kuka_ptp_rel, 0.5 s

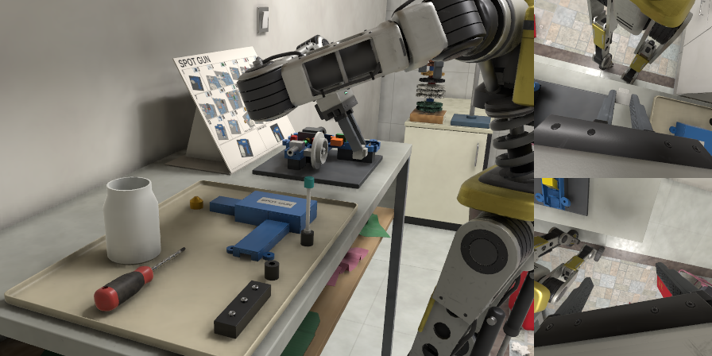R joints 108 78 -94 126 101 -99 4, 330 -309 221, 0 0 -100, 71 -71 0, 110. L joints 61 43 -71 118 101 -97 -85, 271 113 109, -47 -17 -87, -35 94 1, 25. Torso joints 466. Base. Camera -328 1050 391, 64 -70 -31, -74 -68 1

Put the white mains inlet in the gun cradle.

R: PTP_REL {A1 -0.18, A2 0.05, A3 -0.13, A4 0.06, A5 -0.21, A6 0.22, A7 -0.03}
L: PTP_REL {A1 6.62, A2 -26.67, A3 -3.08, A4 -24.87, A5 -1.85, A6 -0.86, A7 1.88}
L: GRIP(20.3)
SET_torso({t1 1.5})
